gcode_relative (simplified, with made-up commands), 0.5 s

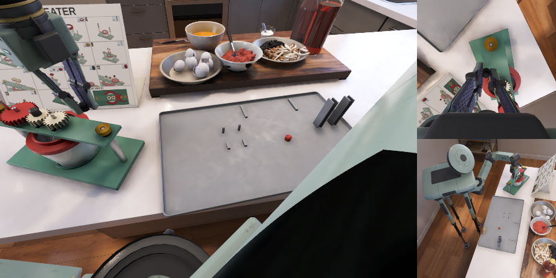R 610 -39 183, -1 -1 -100, -33 95 0, 15. Base. Head -40 50. Camera 214 -49 423, 49 -41 -77, -64 -76 0

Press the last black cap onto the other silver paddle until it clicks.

G91 G1 X27.1 Y49.5 Z11.0 A0.0 B0.0 C0.0 S0.0
